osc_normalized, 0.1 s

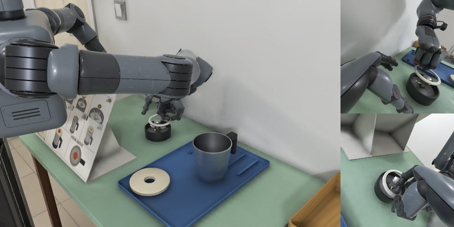R 477 123 68, -4 -3 -100, -74 68 1, 0, tips 18 35 108, 24 53 109, 6 44 66, -13 42 57. L 470 242 54, -28 -79 -55, -92 38 -8, 96, tips 17 13 122, 29 -106 123, 6 -107 125, -13 -40 66. Base. Camera 140 -845 618, 29 84 -45, 94 -35 -4

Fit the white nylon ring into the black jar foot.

[-0.002, 0.000, -0.033, 0.000, 0.000, 0.000, 1.00, 0.000, 0.000, 0.000, 0.000, 0.000, 0.000, 0.000, 0.000, 0.000, 0.000, 0.000, 0.000, 0.000, 0.000, 0.000, 0.000, 0.000, 0.000, -1.00, 0.000, 0.000, 0.000, 0.000, 0.000, 0.000, 0.000, 0.000, 0.000, 0.000, 0.000, 0.000, 0.000, 0.000, 0.000]
